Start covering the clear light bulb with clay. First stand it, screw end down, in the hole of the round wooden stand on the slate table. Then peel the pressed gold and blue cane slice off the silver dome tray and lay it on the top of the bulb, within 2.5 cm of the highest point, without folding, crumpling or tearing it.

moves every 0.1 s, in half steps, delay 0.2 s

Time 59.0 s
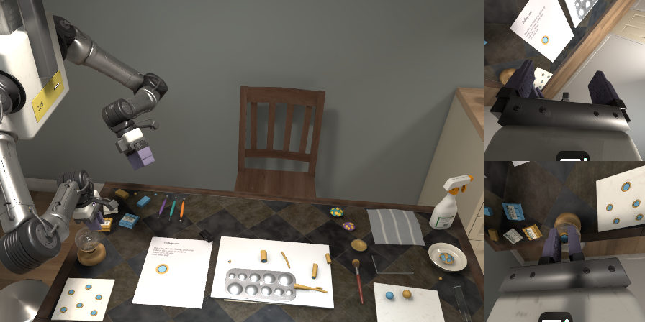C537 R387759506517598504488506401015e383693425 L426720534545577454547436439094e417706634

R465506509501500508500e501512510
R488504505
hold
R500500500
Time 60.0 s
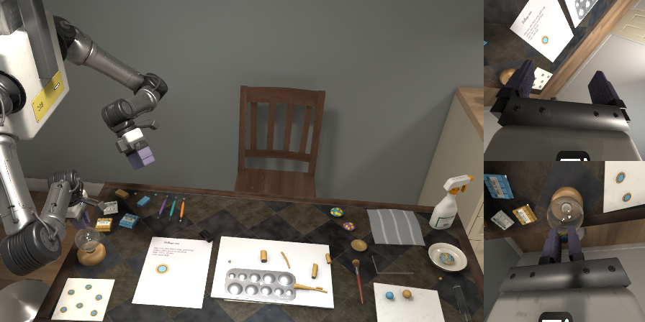C537 R376762509509600504488505401015e382699428 L426720534545577454547436439094e417706634

R504520502495500512500
R502518502497500506500
R500516500
R500512500500500502511
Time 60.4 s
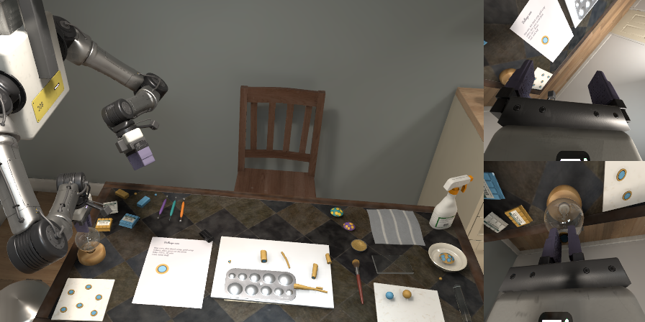C537 R377766509501600501488501401015e384699430 L426720534545577454547436439094e417706634

R500508500
hold
hold
R500502498
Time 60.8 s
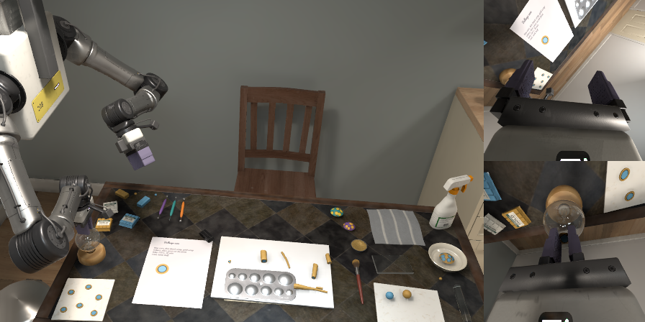C537 R377768510499600500488500401018e385700431 L426720534545577454547436439094e417706634

R500498498
R500494498
R500490500
R502486500
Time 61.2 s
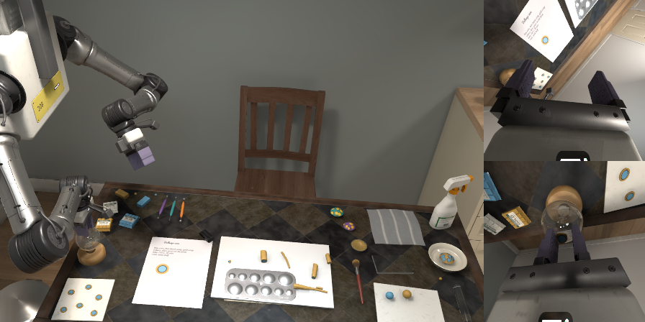C537 R377768509499600500488500401026e384700431 L426720534545577454547436439094e417706634

R500490500
hold
hold
hold
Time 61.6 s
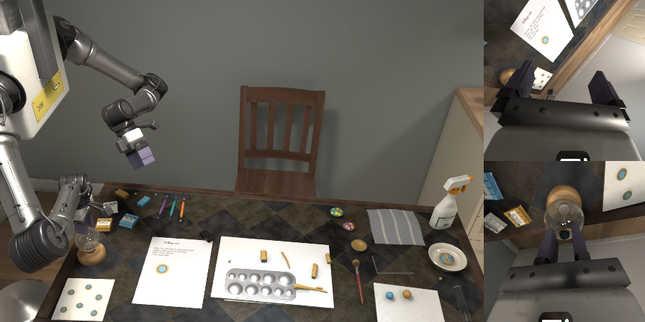C537 R378766509499600500488500401026e385699430 L426720534545577454547436439094e417706634

hold
hold
R499500494498500498500
R497500488
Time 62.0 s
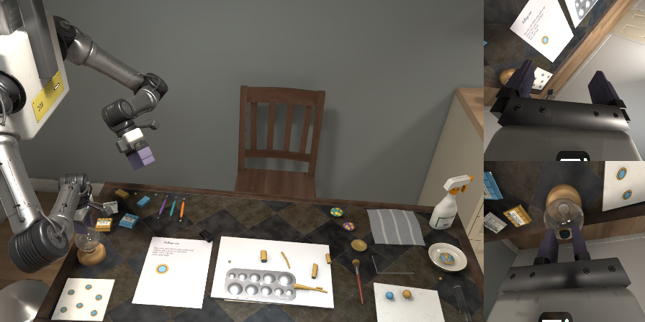C537 R377766509499600500488500401026e385699430 L426720534545577454547436439094e417706634

R495500484
R497502484
R499504488
R499506494
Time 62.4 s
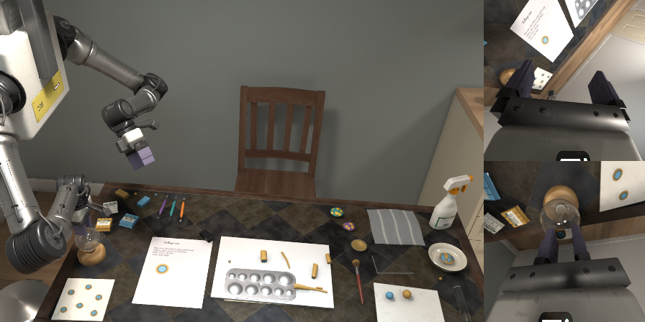C537 R377766507500600499488499401026e383699429 L426720534545577454547436439094e417706634

R498506496
R500504496
R500504496
R500504496
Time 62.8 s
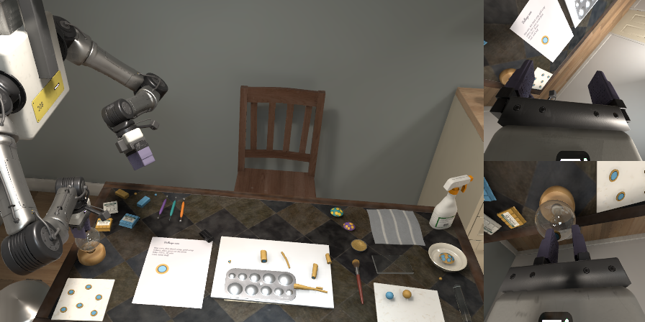C537 R376767505500600499488499401026e382698427 L426720534545577454547436439094e417706634

R498504498
R500506498
hold
hold
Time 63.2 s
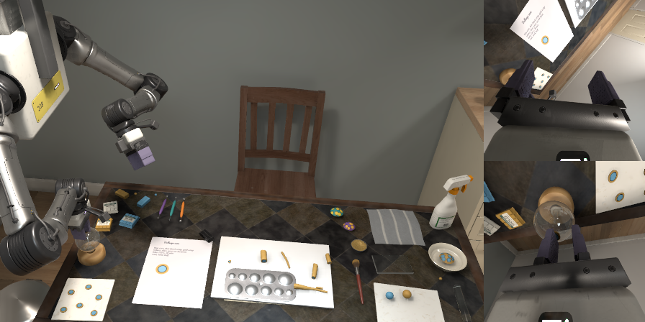C537 R376767505500600500488500401026e382697427 L426720534545577454547436439094e417706634

R498506500
hold
R498502500
R500496500
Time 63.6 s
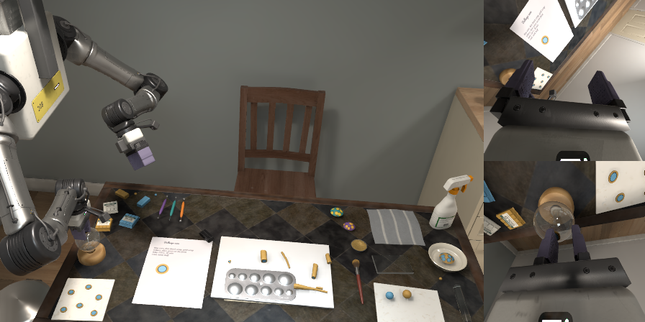C537 R377768505501600500488500401026e382697427 L426720534545577454547436439094e417706634

R500494500
R500490500
R500484498
R500482498
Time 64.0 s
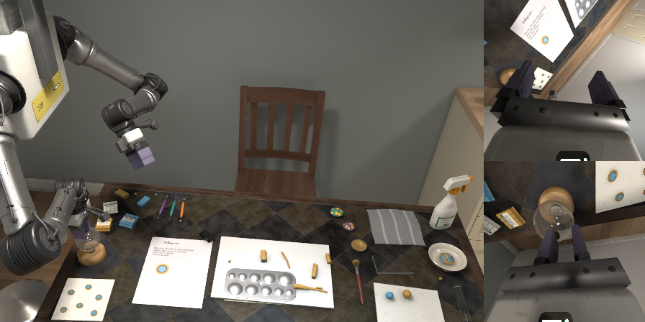C537 R376767505500600500488500401026e382697427 L426720534545577454547436439094e417706634

R500488500
hold
hold
hold
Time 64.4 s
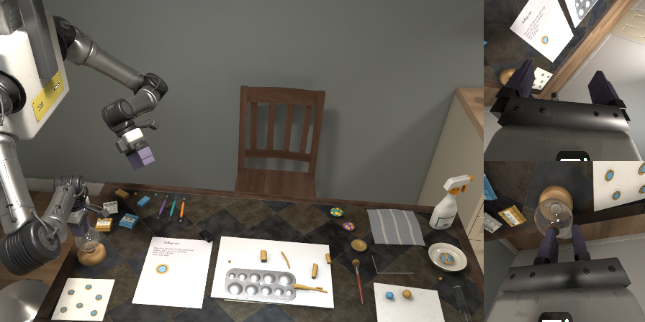C537 R376764504500600499488499401026e382696426 L426720534545577454547436439094e417706634

R502492498500500500540
R507484493500500500540
R518474481498500496540
R529466468497500490540
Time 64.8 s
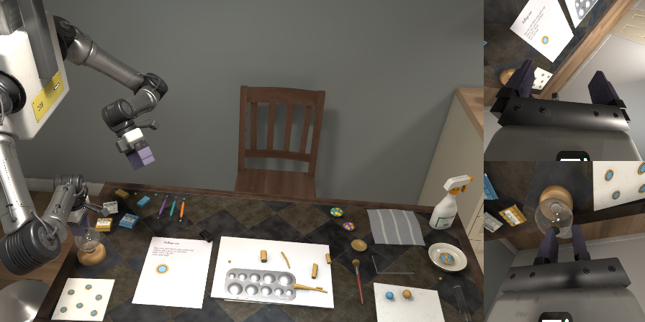C537 R377763504500600499488499401026e382696426 L426720534545577454547436439094e417706634

R544466452494500479540
R557470439490500473540
R562472431489500469538
R564472429489500469500
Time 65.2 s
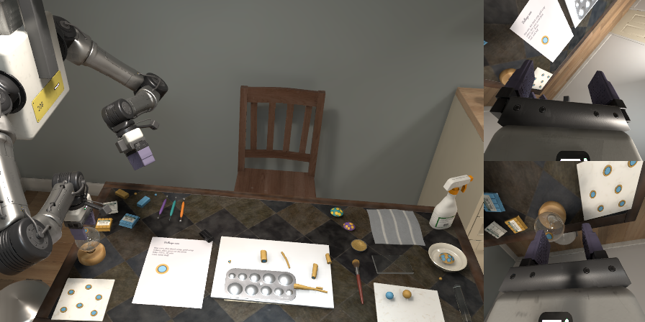C537 R384756496511599496488497401061e380689420 L426720534545577454547436439094e417706634

R562472429489500469500
R562472433489500469500
R553474442490500473500
R544478454492500477500
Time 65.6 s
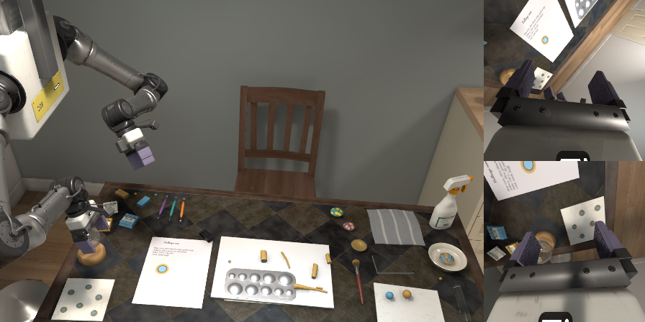C537 R398750481533594488487492401094e373678412 L426720534545577454547436439094e417706634

R529486468495500484500
R518492479497500490500
R509496491
hold
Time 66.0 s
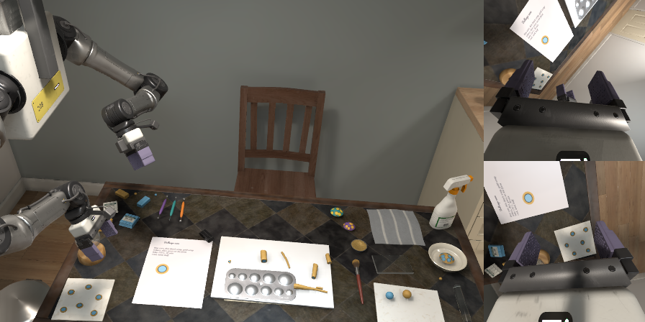C537 R406746472547587484485489402094e367672408 L426720534545577454547436439094e417706634

hold
hold
hold
hold
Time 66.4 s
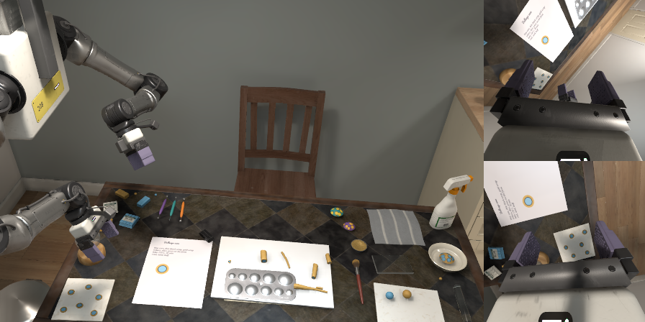C537 R407745471548586483485489402094e367671407 L426720534545577454547436439094e417706634

hold
hold
hold
hold
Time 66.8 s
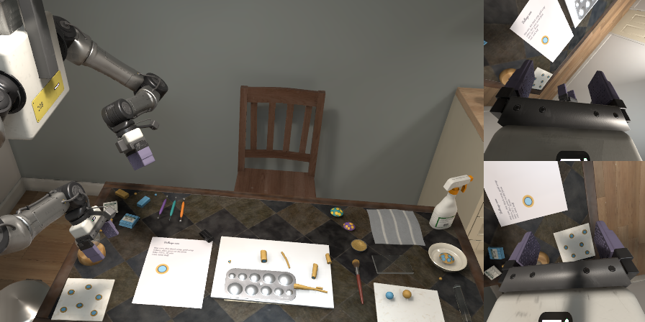C537 R407745471548586483485489402094e367671407 L426720534545577454547436439094e417706634

done
